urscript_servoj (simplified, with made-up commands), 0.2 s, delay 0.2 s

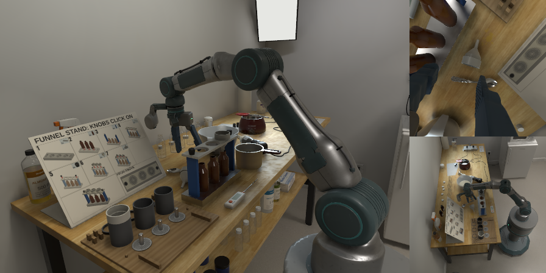R joints 15 35 71 -4 74 61, 646 -179 129, -1 -6 -100, 97 26 -3, 74. Torso joints 107. Base. Camera 29 628 484, 50 -81 -29, -86 -52 -4
servoj([0.2599, 0.6096, 1.2361, -0.0613, 1.2895, 1.0640])
rq_move(46)
set_torso([0.107])
set_base([0.000, 0.000, 0.0000])

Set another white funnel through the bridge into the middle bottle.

servoj([0.3519, 0.7247, 1.0674, 0.2158, 1.4817, 0.9084])
set_base([0.000, 0.000, 0.0002])
